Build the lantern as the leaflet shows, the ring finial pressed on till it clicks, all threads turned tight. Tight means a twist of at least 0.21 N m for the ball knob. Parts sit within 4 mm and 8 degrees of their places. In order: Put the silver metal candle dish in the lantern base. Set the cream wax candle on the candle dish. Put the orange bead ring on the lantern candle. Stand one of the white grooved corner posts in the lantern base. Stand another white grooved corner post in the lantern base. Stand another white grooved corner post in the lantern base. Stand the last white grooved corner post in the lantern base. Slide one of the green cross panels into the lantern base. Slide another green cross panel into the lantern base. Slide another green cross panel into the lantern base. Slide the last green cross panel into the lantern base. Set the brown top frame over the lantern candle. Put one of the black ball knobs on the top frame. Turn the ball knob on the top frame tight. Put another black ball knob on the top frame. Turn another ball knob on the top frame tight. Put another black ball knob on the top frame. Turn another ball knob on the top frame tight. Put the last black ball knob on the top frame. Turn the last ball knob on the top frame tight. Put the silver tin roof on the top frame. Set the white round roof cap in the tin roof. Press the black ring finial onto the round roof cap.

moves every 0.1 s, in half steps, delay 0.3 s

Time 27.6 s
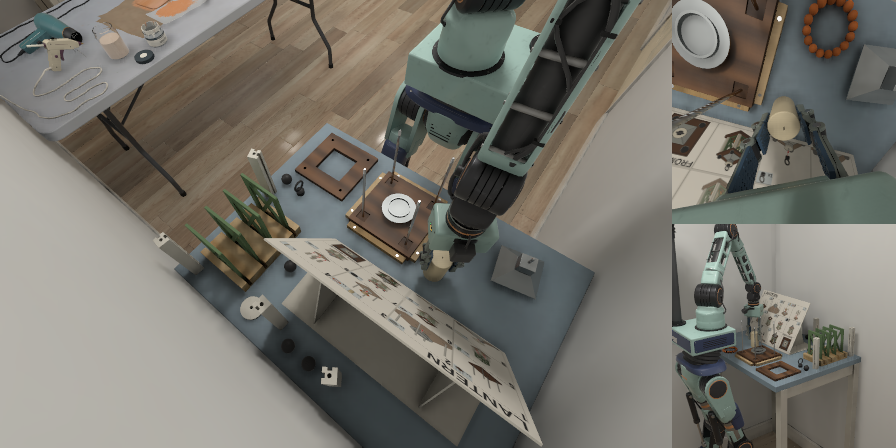C561 R542658307499600499600501491043e563512347

Re519504496
Re534508494
Re539510493
R500494500
R501484502e519494508
R504464511
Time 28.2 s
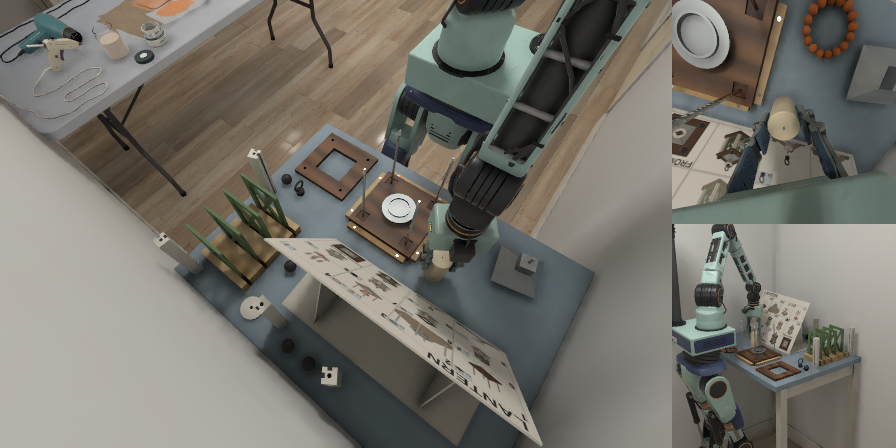C561 R542658307500600499600500491043e569513346

R508442520
R511422531
R514410544
R514406553
